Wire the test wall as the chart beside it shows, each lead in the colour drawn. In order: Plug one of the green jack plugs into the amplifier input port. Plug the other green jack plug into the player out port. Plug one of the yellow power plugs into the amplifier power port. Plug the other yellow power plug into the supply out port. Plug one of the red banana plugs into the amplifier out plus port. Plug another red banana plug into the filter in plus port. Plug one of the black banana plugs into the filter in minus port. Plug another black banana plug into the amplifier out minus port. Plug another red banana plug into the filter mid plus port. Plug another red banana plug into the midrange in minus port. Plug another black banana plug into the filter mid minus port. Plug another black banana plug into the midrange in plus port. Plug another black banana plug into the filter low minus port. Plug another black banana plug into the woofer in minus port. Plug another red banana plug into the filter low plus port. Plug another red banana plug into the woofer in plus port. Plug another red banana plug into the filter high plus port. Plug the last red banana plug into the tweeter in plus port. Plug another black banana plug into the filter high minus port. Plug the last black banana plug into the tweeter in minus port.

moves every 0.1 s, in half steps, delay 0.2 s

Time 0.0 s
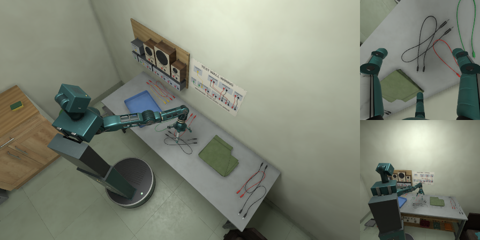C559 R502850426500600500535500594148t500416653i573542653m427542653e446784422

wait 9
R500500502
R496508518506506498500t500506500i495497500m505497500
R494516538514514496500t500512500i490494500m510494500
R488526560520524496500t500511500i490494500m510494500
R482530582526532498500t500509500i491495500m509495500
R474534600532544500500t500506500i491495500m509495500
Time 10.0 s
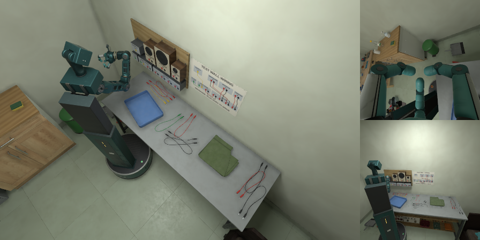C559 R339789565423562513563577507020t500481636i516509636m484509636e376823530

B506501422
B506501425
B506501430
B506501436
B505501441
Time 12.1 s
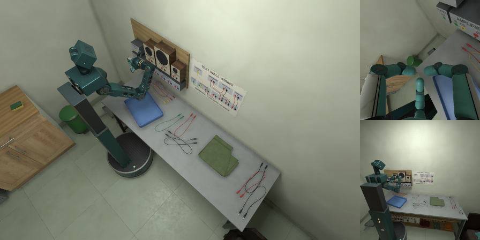C559 R398789558440562550558577474020t500481636i516509636m484509636e414823507

R500548500e498546498
R500556500e494552496
R500550500e496548498
R500544500e500544500
R500544500e500544500
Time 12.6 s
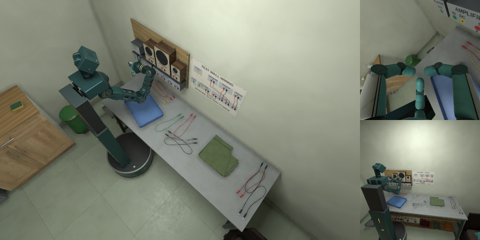C559 R398802557440562550558577474020t500481636i516509636m484509636e413834506

R500544500e500544500
R500542500e500542500
R500540500e500540500
R500540500e500540500
R500540500e500540500
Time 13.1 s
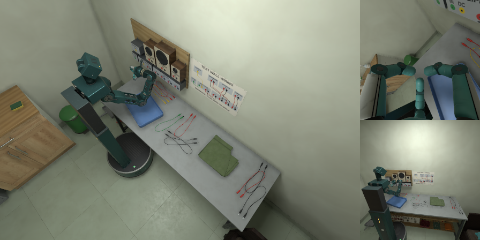C559 R398813558440562550558577474020t500481636i516509636m484509636e413846506

R500540500e500540500
R500538500e500540500
R500534500e504538502
R500526500e508532506
hold
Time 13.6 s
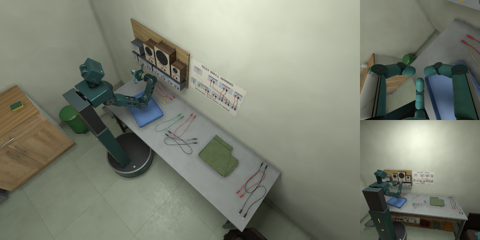C559 R398824558440562550558577474020t500481636i516509636m484509636e413856506

R500502500
hold
hold
hold
R502520506498500500500
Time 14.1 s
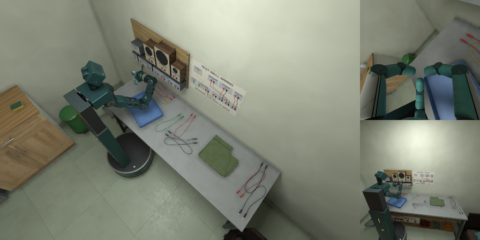C559 R398826557440562550558577474020t500481636i516509636m484509636e414860507

R504542514494500500500
R506568524490502502500
R510588530488504502500
R512606536484506500500
R510618538482506500500
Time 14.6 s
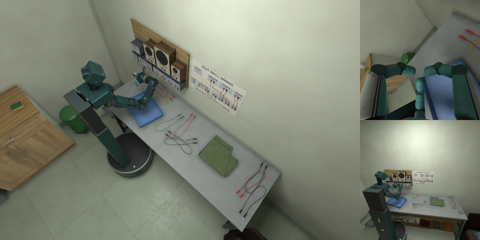C559 R399837561440564548557576469020t500481636i516509636m484509636e410863506

R508624538480508498500
R508624540480510496500
R512618550480514496500
R522604562484518496500
R538576582492528494500
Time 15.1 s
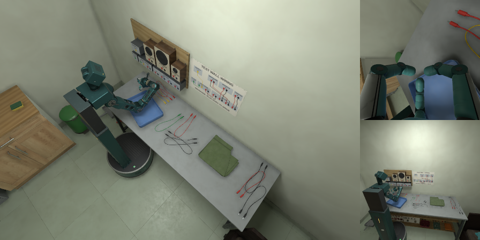C559 R402869571443572540555569453020t500481636i516509636m484509636e399871505

R554548598498538490500
R562536596500536486500
R560534584500526482500
R548530562498512480500
R534526538496502482500
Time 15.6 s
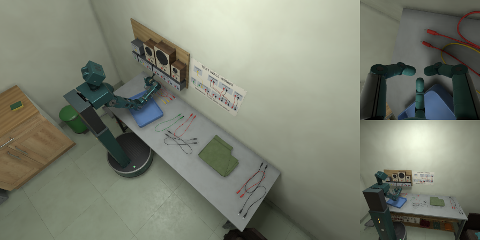C559 R414886594459578547545562436020t500481636i516509636m484509636e398869510

R520516518498498488500
hold
hold
hold
R500498504500496500500
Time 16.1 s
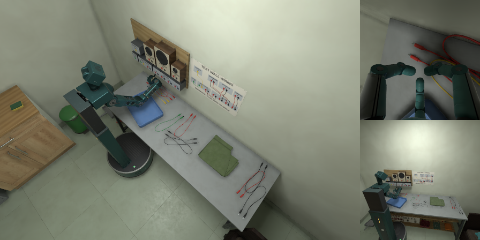C559 R420891601468583546550556434020t500481636i516509636m484509636e402864516

R500498506498492500500
R496508514496486500500
R490518520496482500500
R486526524496480498500
R484530524496482498500
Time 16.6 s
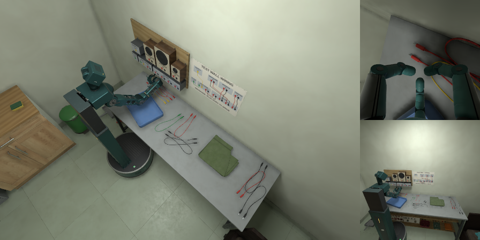C559 R419892603465584542555555437020t500481636i516509636m484509636e403861519

R484530520498488500500
R486528516500494500500
R488524512
R490520508
R492518506
